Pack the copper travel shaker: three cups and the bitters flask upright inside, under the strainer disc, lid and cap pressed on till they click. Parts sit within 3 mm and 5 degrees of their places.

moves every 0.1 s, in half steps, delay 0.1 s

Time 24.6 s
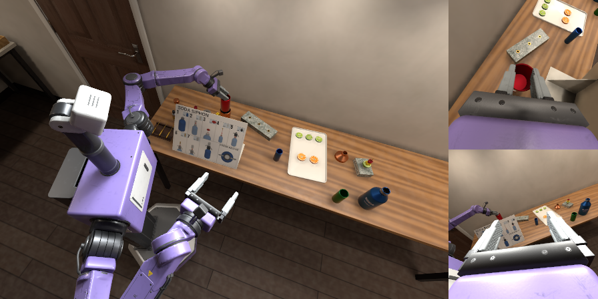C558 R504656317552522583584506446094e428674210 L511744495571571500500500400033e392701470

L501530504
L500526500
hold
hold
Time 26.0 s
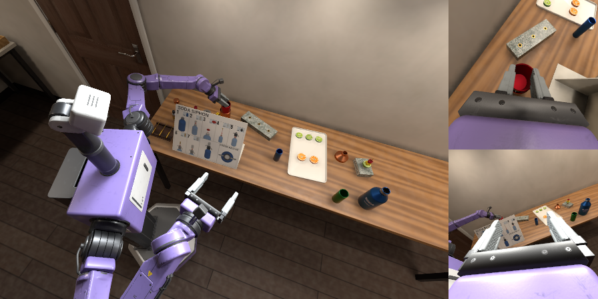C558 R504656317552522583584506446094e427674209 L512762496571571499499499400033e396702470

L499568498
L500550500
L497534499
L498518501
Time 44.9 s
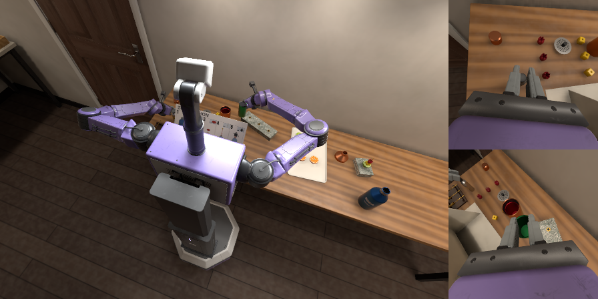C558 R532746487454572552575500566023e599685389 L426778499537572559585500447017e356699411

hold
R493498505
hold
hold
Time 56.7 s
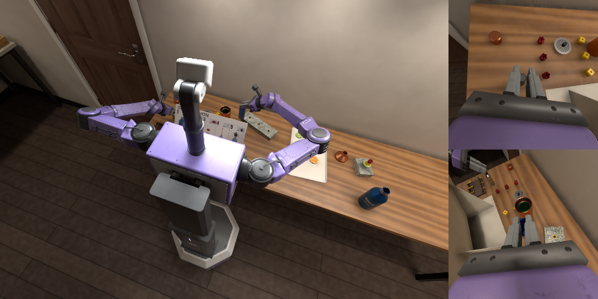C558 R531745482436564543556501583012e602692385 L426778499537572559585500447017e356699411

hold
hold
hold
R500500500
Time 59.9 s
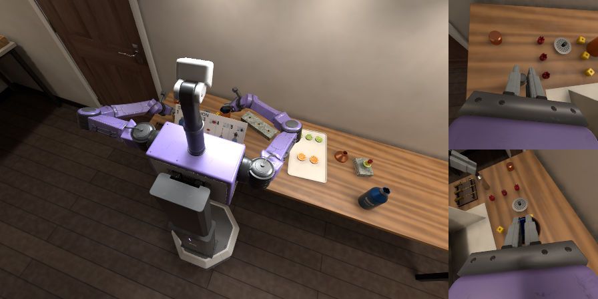C558 R508769497435564541554501584012e582707405 L426778499537572559585500447017e356699411

R499538498
R500526500
hold
hold
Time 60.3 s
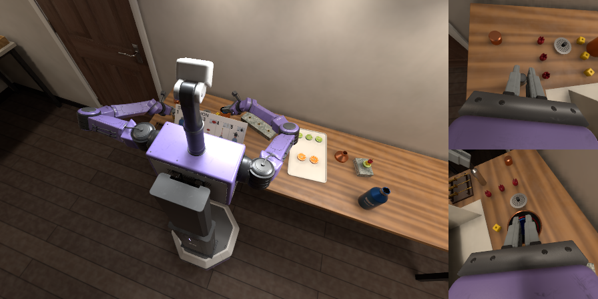C558 R507774497435564541554501584012e581711405 L426778499537572559585500447017e356699411

R502502499
hold
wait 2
R500500500500500500496
hold
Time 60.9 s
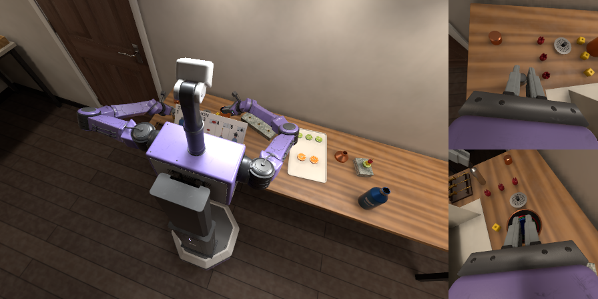C558 R508774497435564542554501584012e581711405 L426778499537572559585500447018e356699411

hold
hold
R500496500 L500498500
R502480499 L500482500
R506462498500502500500e513466500 L501462502500502500500
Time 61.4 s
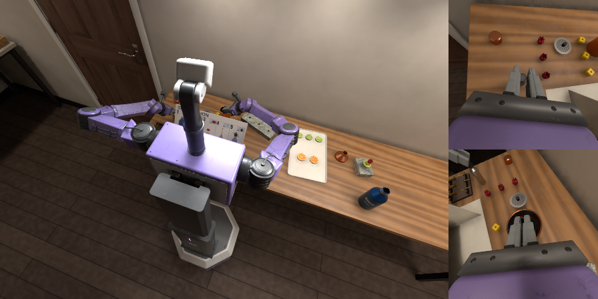C558 R507774497435564542554501584007e581711405 L426778499537572559585500447018e356699410

R519448493500506500500 L503444508500510500500
R537446485500512500506 L508434516500520500500
R567454474502520499500 L522422532500532500500
R596464466502528499507 L540414547500542500500
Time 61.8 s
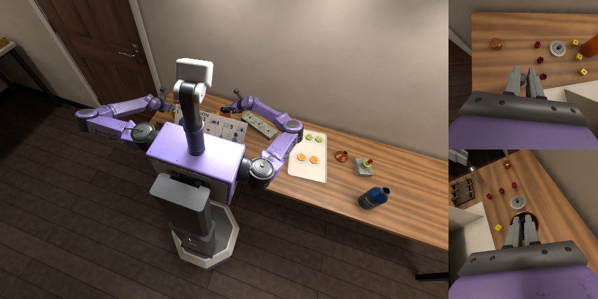C558 R512766495438564545559500581013e587703402 L427769501541572555580500440018e356699408

R621474457504534499500 L563408552502548499500
R636480452504536501506 L582408547502550499500
R641482448504536501500e567430415 L603414533502552499500
R644484445504536501506 L617424518502552499500
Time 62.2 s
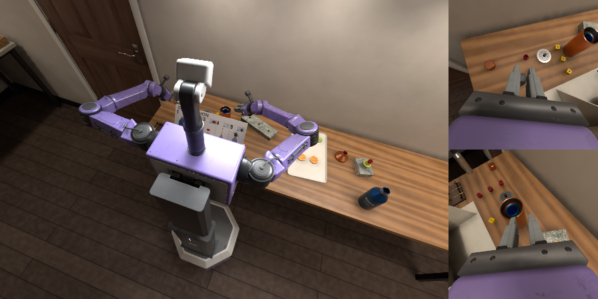C558 R532762489448563558573498568024e599693390 L438755508554572543562500421018e360697419

R644486445503538501500 L628434501502552499500
R644490447503538501505 L634446484502552499500
R644492447503538501500 L639458468502552499500
R647492448504538499506 L643470454502552499500
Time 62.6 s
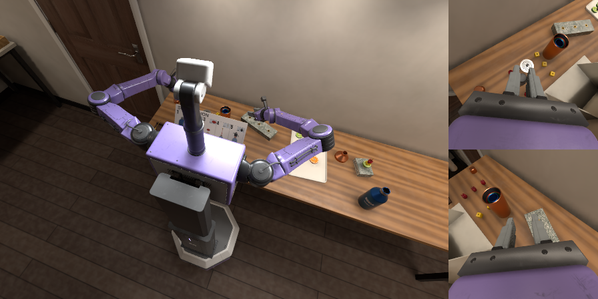C558 R554760480460561568585497552035e605680379 L458746508564572526537501407018e368692431

R651492447504540499500 L642484441500550500500
R653494448504540499505 L639494432500548500500
R658496448504542499500 L629502427499546498500
R658500448504542499506 L618508426499542498500
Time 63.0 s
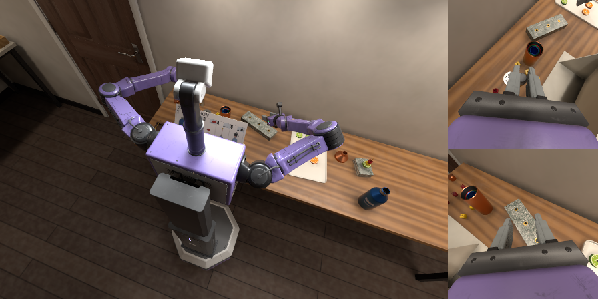C558 R574759473473560576593497536046e603669374 L478744500568572511514501401018e376690439

R658502448504542499500 L598510436500534500500
R655504447502542499506 L577508447500526500500
R653508448502544499500 L551504465500518500500
R653510448502544499500 L532500478500512500500
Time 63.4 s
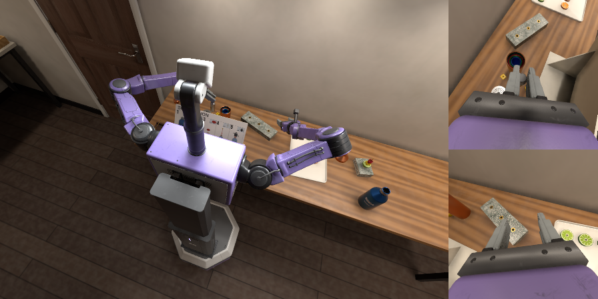C558 R601760464493558581599497511058e606666362 L494745489569572497495501400018e386690447

R653514448502546499500e508502469 L518498490
R655518447502546499500
R655522445502548499500
R655526445502548499503
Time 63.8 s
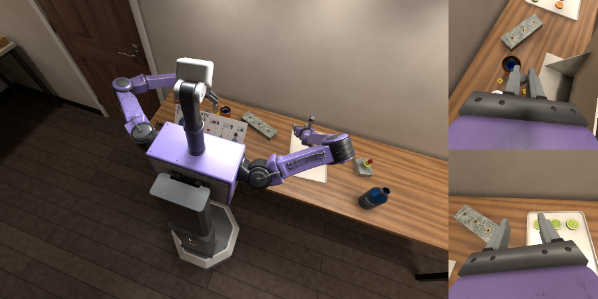C558 R625762456512557581599498487058e607667357 L496745488569572495492501400018e388690448

R652528444502548499500
R652530444502548499500
R650534445500548500500
R649536443500550500500
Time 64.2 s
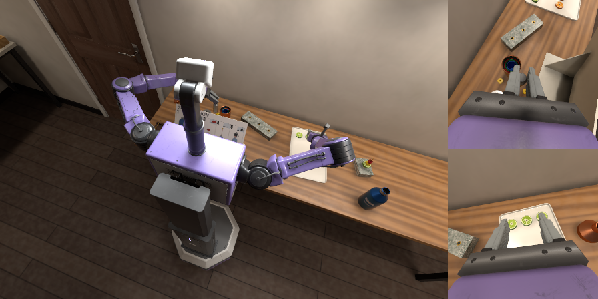C558 R648767447532556576592499462061e609671357 L496745488569572495492501400018e388690448

R649540443500550500500
R647540442502548499500
R643540443502548499500
R637540445502546499500
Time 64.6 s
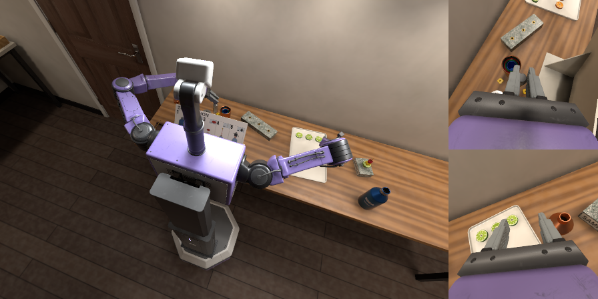C558 R671774438550556566579500439061e610677361 L496745488569572495492501400018e388690448

R619534452500540500500
R596528460500532500500
R570520471500522500500
R550512480499516498500
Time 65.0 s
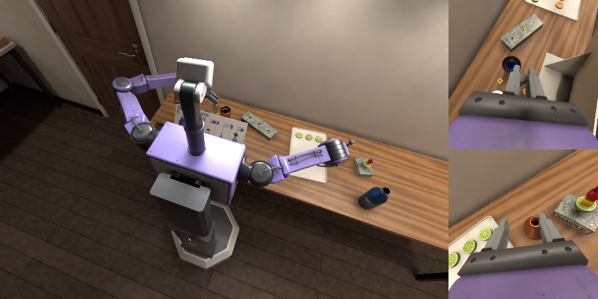C558 R688779431562556555566500425061e611685366 L496745488569572495492501400018e388690448

R529506487
hold
R506502498
hold
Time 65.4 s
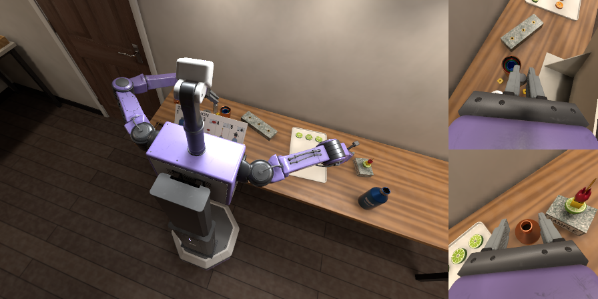C558 R691780429564556553564500423061e610687367 L496745488569572495492501400018e388690448

hold
hold
hold
R506516504500500500494 L518500509
R511532507500500500489 L538500518
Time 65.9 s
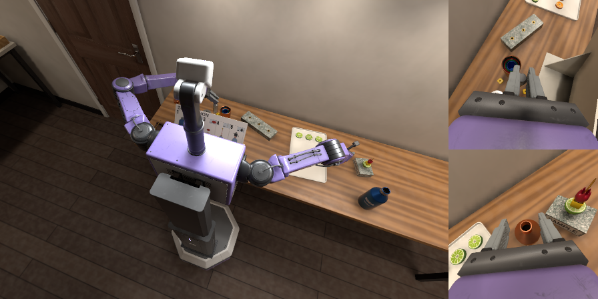C558 R692780430564556552563500423060e610687367 L497745488569572495492501400018e388690448

R514548510 L564502530
R516552509501500502500 L580506540
R513544508 L575514537
R510532503 L559522528501500497500
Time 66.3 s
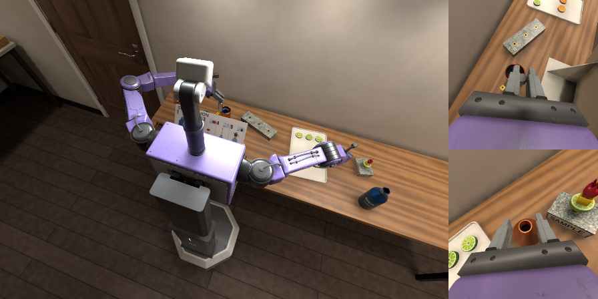C558 R694786431564556552563500423050e610694369 L506746493569572495492501400018e396690452

L533528516501500497500
L515532507
L503530503
L500526500
